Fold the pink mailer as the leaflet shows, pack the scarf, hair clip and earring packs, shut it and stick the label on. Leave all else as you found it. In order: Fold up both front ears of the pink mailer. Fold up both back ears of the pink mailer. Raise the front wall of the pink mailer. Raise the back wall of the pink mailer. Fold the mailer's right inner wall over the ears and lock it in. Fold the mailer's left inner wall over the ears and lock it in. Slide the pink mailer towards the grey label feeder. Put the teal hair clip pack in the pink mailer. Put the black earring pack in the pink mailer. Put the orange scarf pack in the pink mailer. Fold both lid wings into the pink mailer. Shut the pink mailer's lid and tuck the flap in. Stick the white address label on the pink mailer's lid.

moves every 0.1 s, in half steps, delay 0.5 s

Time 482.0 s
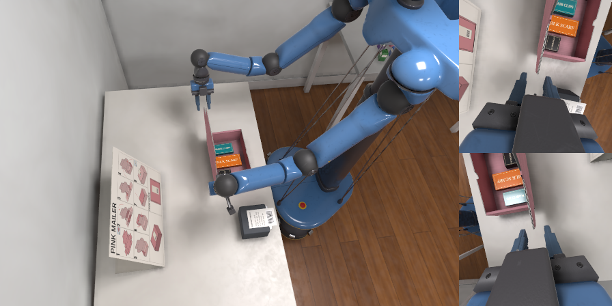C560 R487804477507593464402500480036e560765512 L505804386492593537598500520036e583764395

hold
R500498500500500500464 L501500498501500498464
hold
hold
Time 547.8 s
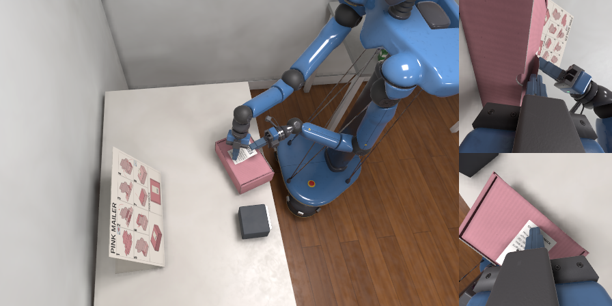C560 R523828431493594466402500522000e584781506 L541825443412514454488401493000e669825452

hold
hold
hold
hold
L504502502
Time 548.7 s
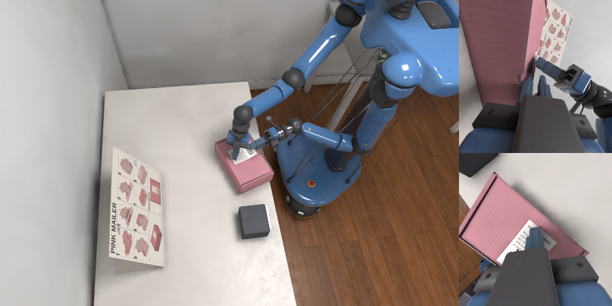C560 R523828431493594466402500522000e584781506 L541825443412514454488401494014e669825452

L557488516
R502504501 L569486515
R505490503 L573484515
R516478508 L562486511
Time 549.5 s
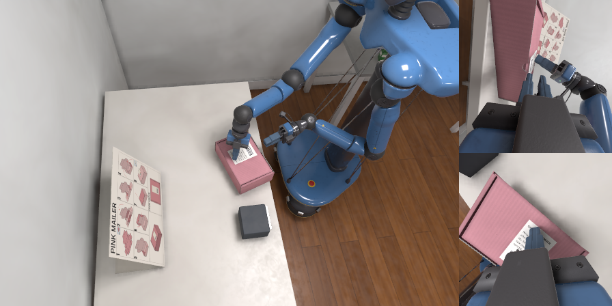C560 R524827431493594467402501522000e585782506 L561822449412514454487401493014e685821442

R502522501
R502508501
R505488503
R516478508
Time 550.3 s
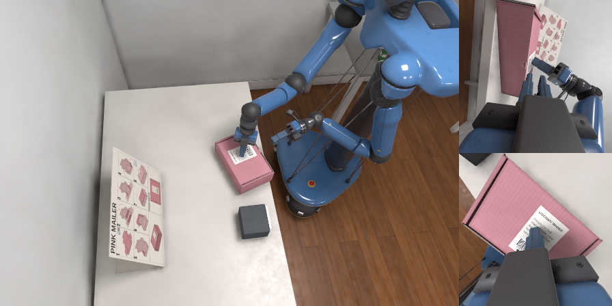C560 R532827435493594467402500522000e591791510 L565821450412514454488401493014e687819439

R500520500
R498516499
hold
hold
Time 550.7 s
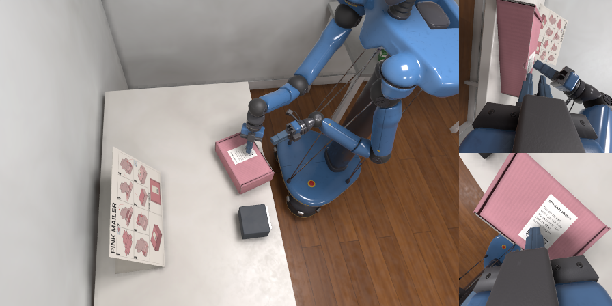C560 R540826439493594466402500522000e596798514 L565821450412514454488401494014e687820439

hold
R500484500500500500540 L498502499500500500540
R498458504500500500540 L500500500500500500540
R488444514495500502540 L500498500500500500540
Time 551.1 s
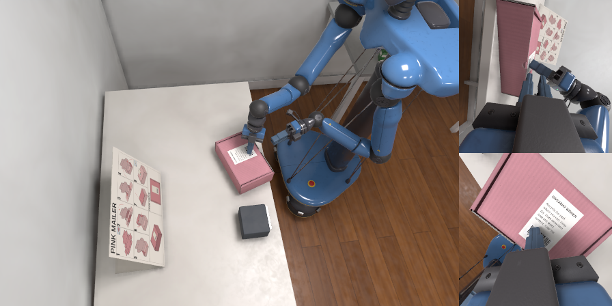C560 R540828439493594466402500522000e596799514 L565821450412514454488401494014e687819439

R480448530487500503540 L500500500500500500540
R472450542485500503540 L500500500500500500539
R467450546482500504537
R467452546479500505500
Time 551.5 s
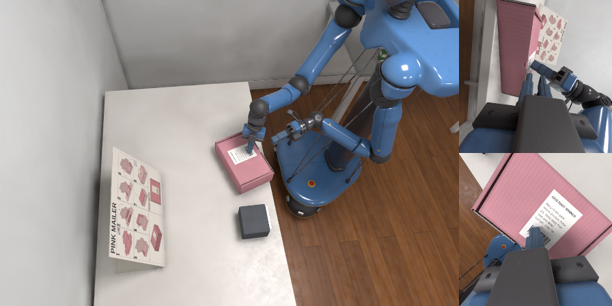C560 R540824440493594466402500522004e596798513 L565821450412514454488401494017e687820439

R469456543482500504500
R482472527490500502500
hold
hold
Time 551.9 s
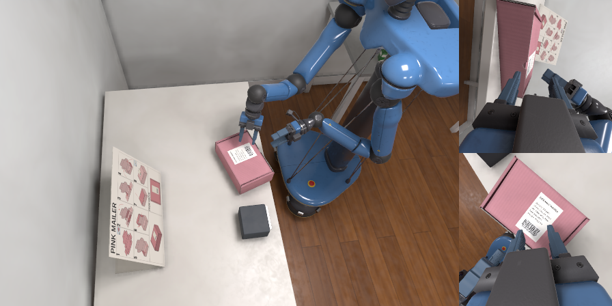C560 R534813448490589456402500522062e592800519 L565821450412514454488401493070e687819439

hold
hold
hold
L501498503
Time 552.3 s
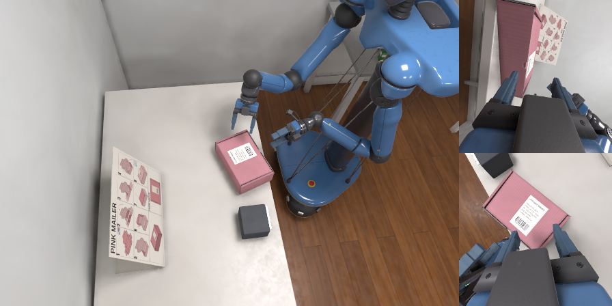C560 R530806454488585448402500522070e590801524 L565821450412514454488401494070e687819439

L501498503
hold
hold
hold
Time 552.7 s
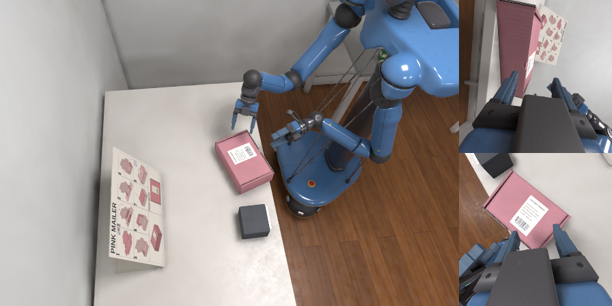C560 R530806454488585448402500522070e590801524 L565821450412514454488401493070e687819439

hold
hold
hold
hold
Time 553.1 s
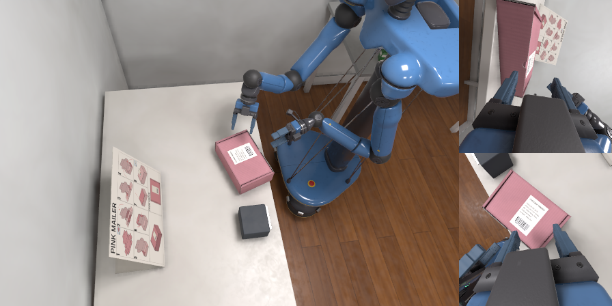C560 R530806454488585448403500522070e590801524 L565821450412514454488401493070e687820439

hold
hold
hold
hold
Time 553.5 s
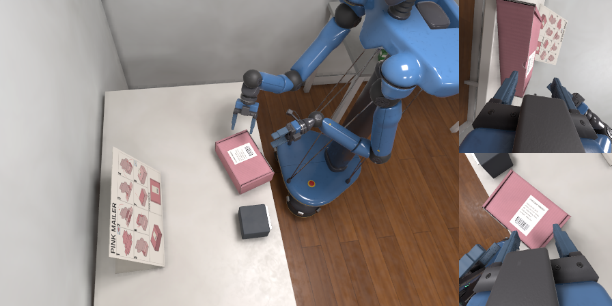C560 R530806454488585448403500522070e590801524 L565821450412514454488401493070e687820439

hold
hold
hold
hold
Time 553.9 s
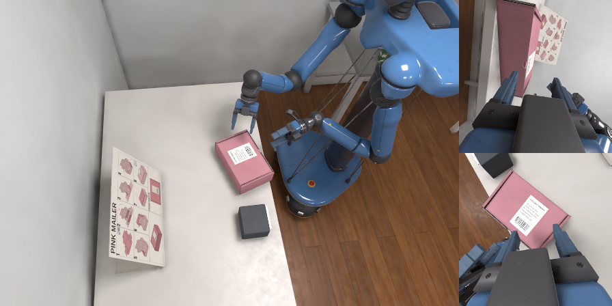C560 R530806454488585448403500522070e590801524 L565821450412514454488401493070e687820439

done
